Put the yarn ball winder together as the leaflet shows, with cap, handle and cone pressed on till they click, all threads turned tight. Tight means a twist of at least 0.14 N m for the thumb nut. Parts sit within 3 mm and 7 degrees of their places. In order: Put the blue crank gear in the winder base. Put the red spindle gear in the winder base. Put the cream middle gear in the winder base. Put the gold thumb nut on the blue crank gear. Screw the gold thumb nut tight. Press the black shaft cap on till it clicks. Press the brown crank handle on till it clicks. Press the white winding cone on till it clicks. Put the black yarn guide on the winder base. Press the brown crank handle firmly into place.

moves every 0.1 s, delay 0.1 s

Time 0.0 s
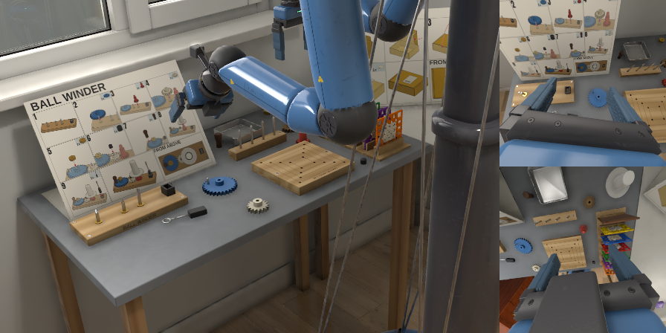C528 R526636662500600500577500564094e579602608 L464645589458569560588516544094e539610493

hold
B502498495
B506492482
B510484466
B514478451
B518473441
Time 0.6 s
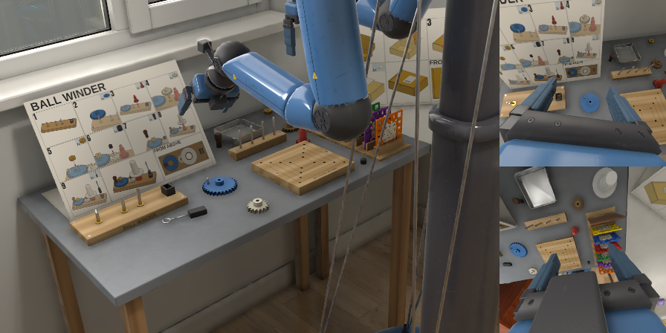C528 R537635670500600501582499558094e585602612 L469645602463568563592516537094e539610499

B519471436
B519471436
B517474441
B514478451
B509485466
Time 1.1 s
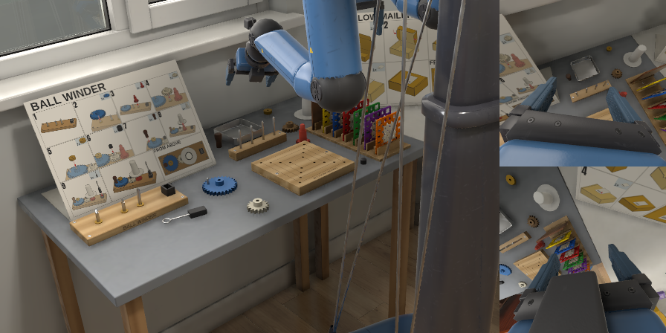C528 R579636695500600500593500537094e611602626 L497645644478569569598516515094e539610526

L499499497 B505493483
hold
hold
hold
hold
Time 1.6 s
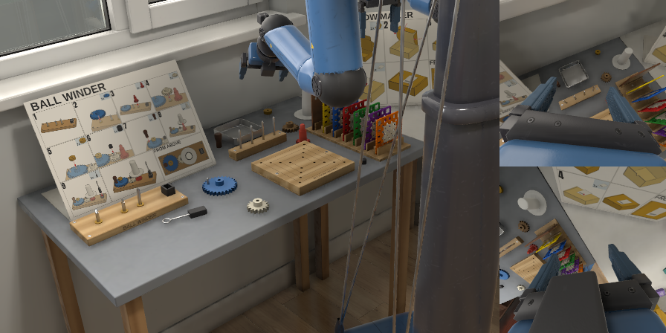C528 R587636697500600500594500533094e618602628 L503645650481569570598516510094e541610534

hold
hold
R501503500 L501502500
R499508499e500509500 L499509499e500509500
R499515499e500518501 L499517499e500518500
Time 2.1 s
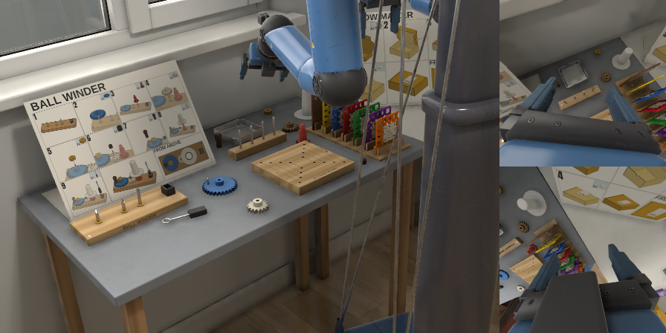C528 R588637698500600500594500533094e618602628 L503645650481569570598516510094e541610533

R499522499e500522500 L499522500e500522500
R500526501e501521499 L500525501e500521500
R501524501e500521499 L501524500e500520500
R501521500e500521500 L501521500e500520500
R500520499e500521500 L500520500e500520500
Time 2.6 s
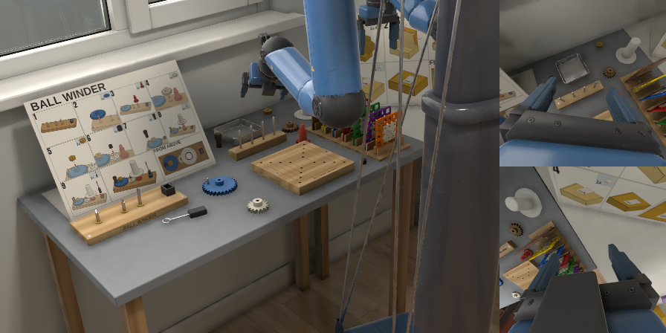C528 R587650698500600500594500533094e618613628 L503658650481569570598516510094e541621533

R500520499e500520500 L500520499e500520500
R499518500e500520500 L500518499e500520500
R500518500e500520501 L500518500e500520500
R500516500e500520501 L500516500e500521501
R500510500e499515502 L500509500e500516501
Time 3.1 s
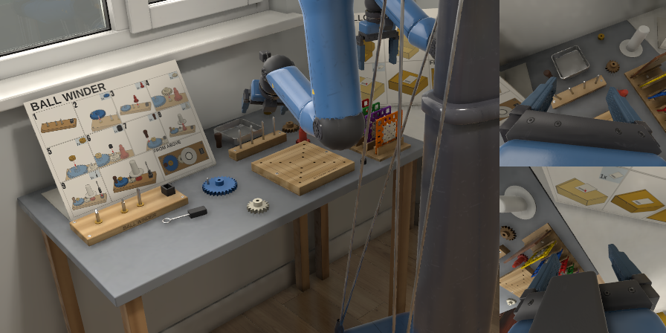C528 R587660697500600500594500533094e618625628 L503669650481569570598516510094e541632533

R500503500
L500500500
hold
hold
hold
L498501497497505506460
